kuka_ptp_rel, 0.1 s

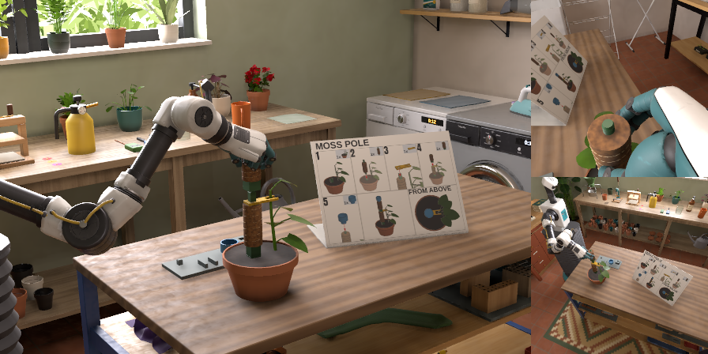R joints 51 51 90 49 -86 55, 567 -501 1182, 44 46 -77, 73 -68 2, 37, tips 15 20 124, 25 72 126, 7 71 125, -10 43 56, -22 42 51. Torso joints 328. Base. Camera -529 -1811 1636, 63 73 -28, 75 -66 -2

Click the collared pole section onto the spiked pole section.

PTP_REL {A1 -0.46, A2 0.13, A3 0.17, A4 0.11, A5 0.34, A6 0.15}
GRIP(21.7)
